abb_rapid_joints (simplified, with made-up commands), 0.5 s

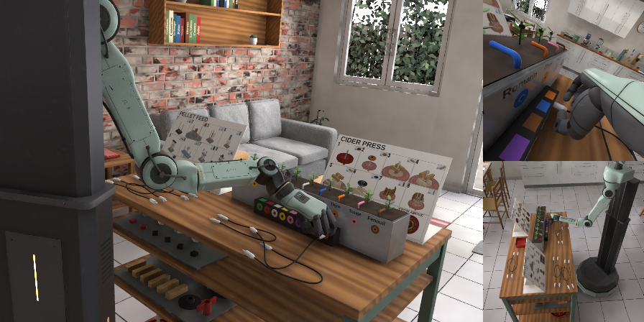R joints 53 17 74 -47 -62 85, 355 -583 889, 10 -34 -93, -52 -82 24, 12, tips 22 34 129, 23 79 131, 8 52 89, -13 49 79. Torso joints 767. Base. Camera -909 -567 1468, 94 18 -28, 20 -98 5
MoveAbsJ [52.9,16.7,73.8,-46.8,-62.0,84.9], v10, fine, tool0;
g_MoveTo 12.2;
Set_thumb [22.2,34.2,128.7];
Set_index [23.1,78.7,130.7];
Set_middle [8.1,52.4,89.2];
Set_ring [-13.5,48.6,79.2];
Set_torso [766.8];
Set_base [0.0,0.0,0.0];

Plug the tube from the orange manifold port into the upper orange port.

MoveAbsJ [55.7,5.9,93.9,-27.2,-59.3,55.3], v200, fine, tool0;
Set_thumb [22.5,34.7,128.6];
Set_index [22.9,78.5,130.7];
Set_middle [8.1,52.5,89.0];
Set_ring [-13.5,48.6,79.4];
